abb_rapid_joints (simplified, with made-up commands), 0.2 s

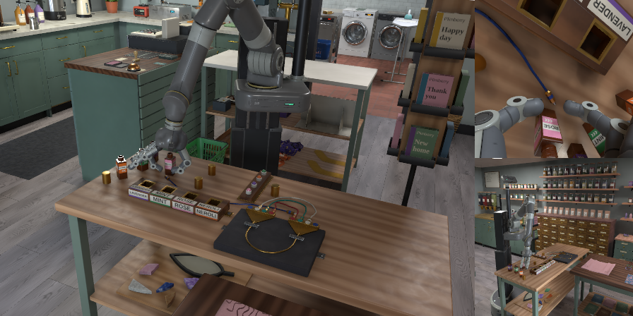R joints 30 42 -24 127 54 13 -18, 310 -363 36, 0 -16 -99, 1 -99 16, 28, tips 0 -27 158, 30 124 157, 0 24 160, -30 125 157. Torso joints 860. Base. Camera 1697 -200 746, -90 6 -42, 5 100 5
MoveAbsJ [30.1,41.8,-23.7,127.5,54.2,13.2,-17.9], v10, fine, tool0;
g_MoveTo 28.3;
Set_thumb [0.0,-27.3,158.1];
Set_index [30.3,124.2,157.1];
Set_middle [0.0,24.3,160.1];
Set_ring [-30.3,124.6,157.1];
Set_torso [859.5];
Set_base [0.0,0.0,0.0];

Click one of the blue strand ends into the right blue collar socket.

MoveAbsJ [34.8,43.3,-18.5,127.3,57.5,8.8,-19.8], v150, fine, tool0;
Set_thumb [0.0,-27.1,158.4];
Set_index [30.3,124.0,157.1];
Set_middle [0.0,24.2,160.0];
Set_ring [-30.3,123.8,157.4];
Set_base [0.1,0.0,0.0];
